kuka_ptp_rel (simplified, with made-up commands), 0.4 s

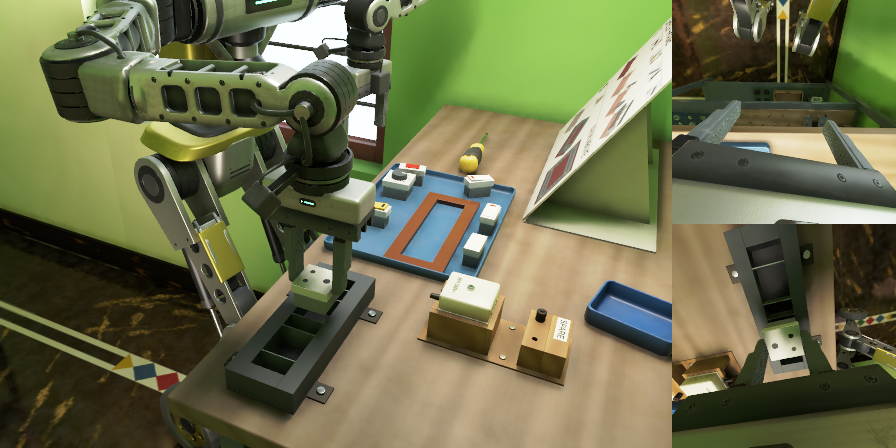R joints 86 52 -81 70 86 -95 -85, 527 -376 75, 0 0 -100, -98 -22 0, 44. L joints 106 26 -106 131 -85 74 -78, 280 60 56, 0 0 -100, 0 100 0, 110. Torso joints 368. Camera 870 -801 470, -51 69 -51, 79 61 2

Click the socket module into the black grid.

R: PTP_REL {A1 -1.60, A2 0.03, A3 -0.13, A4 -0.01, A5 -0.44, A6 1.65, A7 -0.07}
R: GRIP(33.7)
